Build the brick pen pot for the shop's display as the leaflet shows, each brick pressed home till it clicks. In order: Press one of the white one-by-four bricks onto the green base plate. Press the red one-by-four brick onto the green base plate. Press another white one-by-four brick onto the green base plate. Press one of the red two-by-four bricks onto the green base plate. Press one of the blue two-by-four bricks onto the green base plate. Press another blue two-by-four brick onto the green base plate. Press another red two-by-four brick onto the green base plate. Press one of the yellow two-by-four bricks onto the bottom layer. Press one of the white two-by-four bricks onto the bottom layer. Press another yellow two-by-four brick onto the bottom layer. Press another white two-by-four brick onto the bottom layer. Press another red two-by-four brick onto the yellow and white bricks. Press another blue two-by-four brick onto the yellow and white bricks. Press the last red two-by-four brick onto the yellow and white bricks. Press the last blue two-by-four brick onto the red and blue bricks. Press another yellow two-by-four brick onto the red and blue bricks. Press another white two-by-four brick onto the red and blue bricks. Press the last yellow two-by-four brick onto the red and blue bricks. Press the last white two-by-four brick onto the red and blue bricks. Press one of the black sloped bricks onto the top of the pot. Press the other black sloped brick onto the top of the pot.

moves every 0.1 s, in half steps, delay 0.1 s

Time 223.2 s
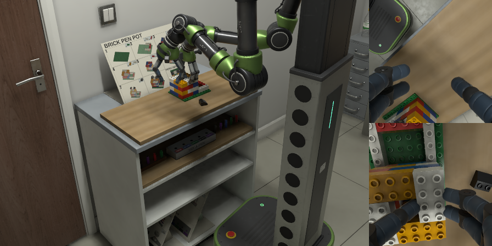C531 R498702692502600493563493423025t500480644i512522646m488522646e593647670 L479677640500600500401500511049t500534645i512468646m488468646e549649575

R507532502
R507534502t500530485i500474490m500474489
hold
R507530499
hold
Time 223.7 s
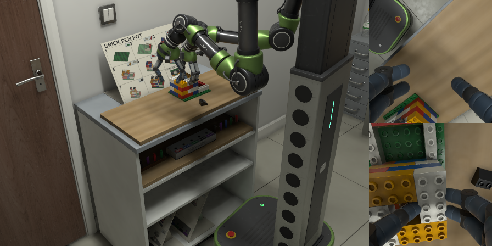C531 R498703692498599487564491423025t500482643i512523645m488523646e594647671 L479677640500600500401500511049t500534645i512468646m488468646e549649575

hold
R506514498502500496500t500515494i500485496m500485496
R505502496505500493500t500499500i500499500m500499500
R503498497509500492500t500499500i500501500m500501500
R502494496511500491500t500498500i500503500m500503500
R502490496512500493500t500498500i500503500m500504500
